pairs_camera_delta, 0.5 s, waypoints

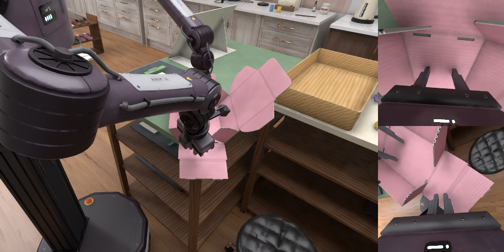R 17 69 721, 0 49 87, 59 70 -40, 11. L 45 -45 921, -1 92 39, 100 1 1, 55. Base. Camera 544, 1 -79 -61

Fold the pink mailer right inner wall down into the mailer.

R: position x=+25 y=+49 z=-53 rotation rx=-2.9 ry=+18.5 rz=+31.3 grip=+33 | L: position x=-1 y=+6 z=+4 rotation rx=+0.0 ry=-0.1 rz=+0.1 grip=+1 | base forward=+0 left=+0 turn_left=+0.0
